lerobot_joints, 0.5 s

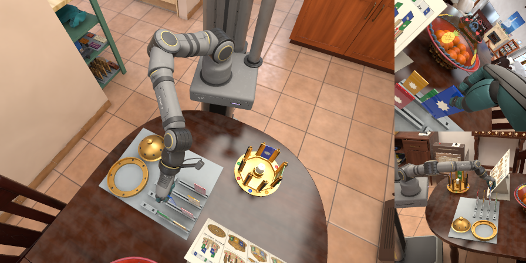R joints 47 62 70 85 -97 50 63, 643 -54 213, 7 -2 -100, 96 -28 7, 0, tips 13 33 105, 17 45 106, 3 45 106. Torso joints 582. Base. Camera 776 93 918, -48 -13 -87, -22 97 -2
{"j1.pos": 47.4, "j2.pos": 62.2, "j3.pos": 70.4, "j4.pos": 84.9, "j5.pos": -97.0, "j6.pos": 50.0, "j7.pos": 62.9, "grip.pos": 0, "thumb_x.pos": 12.7, "thumb_y.pos": 33.4, "thumb_z.pos": 104.7, "index_x.pos": 17.1, "index_y.pos": 44.9, "index_z.pos": 105.5, "middle_x.pos": 3.1, "middle_y.pos": 44.6, "middle_z.pos": 105.7, "t1.pos": 581.5, "forward.pos": 0.0, "left.pos": 0.0, "turn_left.pos": 0.0}

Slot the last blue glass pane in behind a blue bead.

{"j1.pos": 42.4, "j2.pos": 50.8, "j3.pos": 77.2, "j4.pos": 92.7, "j5.pos": -91.3, "j6.pos": 62.6, "j7.pos": 70.6, "grip.pos": 0, "thumb_x.pos": 13.5, "thumb_y.pos": 42.1, "thumb_z.pos": 101.8, "index_x.pos": 16.8, "index_y.pos": 39.1, "index_z.pos": 103.4, "middle_x.pos": 3.4, "middle_y.pos": 41.0, "middle_z.pos": 103.8, "t1.pos": 580.5, "forward.pos": 0.0, "left.pos": 0.0, "turn_left.pos": 0.0}
